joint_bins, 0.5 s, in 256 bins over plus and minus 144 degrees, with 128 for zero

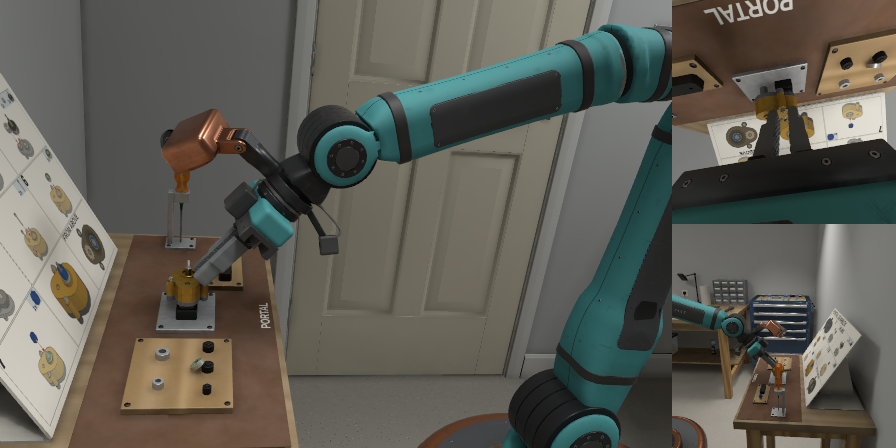R joints -2 -14 122 -3 29 4, 648 18 67, 67 0 -74, -1 100 0, 12. Camera 691 760 433, -24 -90 -36, -97 22 11

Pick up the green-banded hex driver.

131 129 121 134 139 118 108
